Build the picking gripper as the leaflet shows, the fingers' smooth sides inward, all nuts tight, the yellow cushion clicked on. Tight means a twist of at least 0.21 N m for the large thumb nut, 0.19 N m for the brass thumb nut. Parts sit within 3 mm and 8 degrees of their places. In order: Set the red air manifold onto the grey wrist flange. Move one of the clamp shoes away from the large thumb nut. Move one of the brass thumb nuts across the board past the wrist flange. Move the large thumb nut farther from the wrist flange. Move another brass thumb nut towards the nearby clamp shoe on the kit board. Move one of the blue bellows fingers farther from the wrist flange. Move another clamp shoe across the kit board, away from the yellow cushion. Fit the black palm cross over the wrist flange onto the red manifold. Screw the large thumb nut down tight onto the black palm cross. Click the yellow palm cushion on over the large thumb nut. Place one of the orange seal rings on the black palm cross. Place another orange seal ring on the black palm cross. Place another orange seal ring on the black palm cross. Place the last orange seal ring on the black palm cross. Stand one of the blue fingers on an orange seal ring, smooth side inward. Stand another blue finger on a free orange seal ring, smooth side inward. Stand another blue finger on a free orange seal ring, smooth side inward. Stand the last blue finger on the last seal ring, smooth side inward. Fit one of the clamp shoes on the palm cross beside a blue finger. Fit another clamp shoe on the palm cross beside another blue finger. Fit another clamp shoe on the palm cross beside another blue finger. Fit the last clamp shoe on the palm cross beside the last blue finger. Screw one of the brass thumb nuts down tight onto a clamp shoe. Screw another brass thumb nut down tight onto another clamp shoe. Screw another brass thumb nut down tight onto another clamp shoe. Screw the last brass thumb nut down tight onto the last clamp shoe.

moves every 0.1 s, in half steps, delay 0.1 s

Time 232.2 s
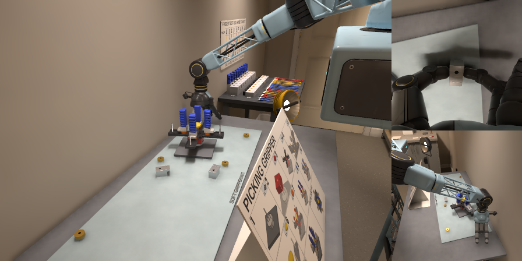C525 R506620522500600500561500580024t500474658i530623659m500522660r470620661e594493475

R498482499i500491507m500493497r500494505
R500462500t500505499i500491507m500493498r500493505
R502440501i500496503r500494505e518464501
R500428500i500498501r500495503e518458501
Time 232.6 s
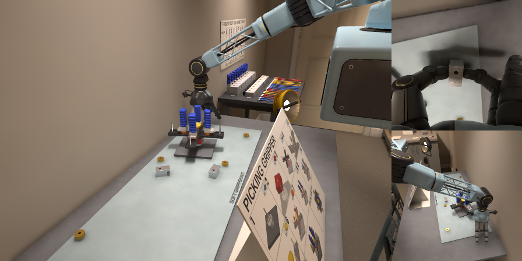C525 R505616522500600500561500579021t500475657i530611669m500520659r470614666e594490475

R500418500m500492497r500496502e515452502
R499412497e519446500
R502406485499492502500i500496502e527442498
R504404470498480499500i500495503e529432494
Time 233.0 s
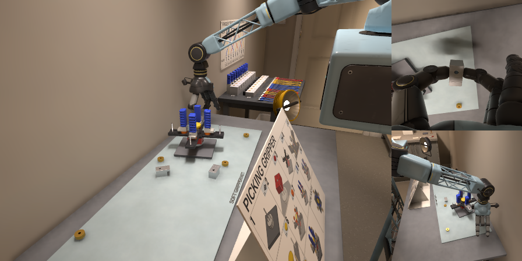C525 R505600522500600501561500579021t500475658i530608670m500520660r470603673e598481476

R495410446498462499500i500494503e525440494
R482414429498446499500i500495503e519440492
R475424413498432499500e514444492
R472434402498424499500i500496502e509456493
